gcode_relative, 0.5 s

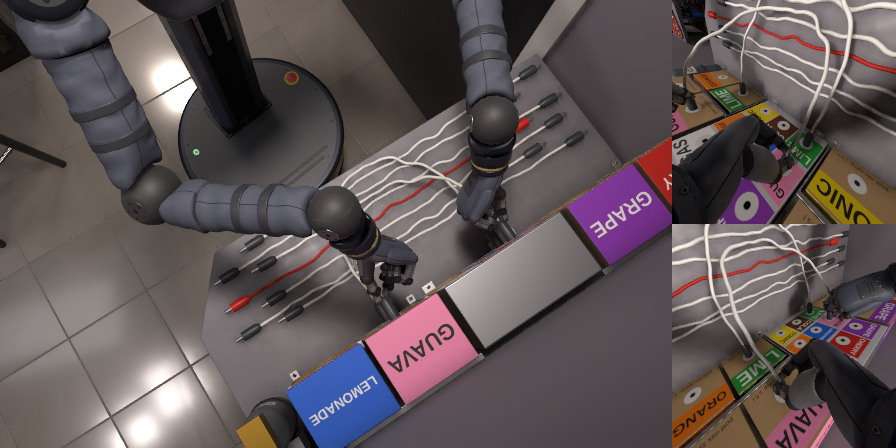R 636 -125 190, 63 -45 -63, 11 86 -50, 0, tips 17 37 123, 17 55 126, 7 45 63, -10 43 56, -22 41 51. L 669 128 129, 74 26 -62, 12 86 50, 0, tips 17 -41 123, 17 -59 125, 7 -45 63, -10 -43 56, -22 -41 51. Camera 637 -229 1117, -15 13 -98, 64 76 0

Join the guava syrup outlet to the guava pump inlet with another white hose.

T1 G91 G1 X-15.9 Y9.4 Z18.2 A-0.3 B-0.2 C-0.5 S17.4
T1 M100 (thumb) -6.5 -52.1 21.8
T1 M100 (index) -11.3 55.9 25.8
T1 M100 (middle) 0.1 -2.3 9.9
T1 M100 (ring) 0.6 -2.6 8.0
T1 M100 (little) 0.6 -2.2 8.2
T2 G91 G1 X-15.4 Y-5.6 Z17.1 A-0.3 B-0.2 C0.4 S17.3
T2 M100 (thumb) -6.2 52.2 22.3
T2 M100 (index) -9.9 -49.2 23.5
T2 M100 (middle) 0.0 0.5 9.1
T2 M100 (ring) 0.1 3.1 8.2
T2 M100 (little) 0.4 1.6 6.7
